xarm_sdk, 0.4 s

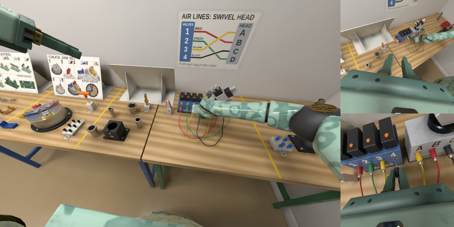R 640 -95 953, 66 0 -75, -1 -100 -1, 13. L 429 325 1332, 58 -49 -65, -65 -76 -1, 26. Base. Camera 127 11 1436, 70 10 -71, 14 -99 0
right.set_servo_cartesian([640.4, -95.3, 953.2, -179.5, -41.3, -0.7])
right.set_gripper_position(97)
left.set_servo_cartesian([428.7, 325.1, 1332.0, -179.1, -49.2, -41.3])
left.set_gripper_position(197)
base.move(0.0, 0.0, 0.0)

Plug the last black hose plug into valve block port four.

right.set_servo_cartesian([651.6, -94.6, 951.4, -179.5, -41.4, -0.6])
right.set_gripper_position(1)
left.set_servo_cartesian([428.6, 325.2, 1332.0, -179.1, -49.2, -41.3])
base.move(0.0, 0.1, 0.0)
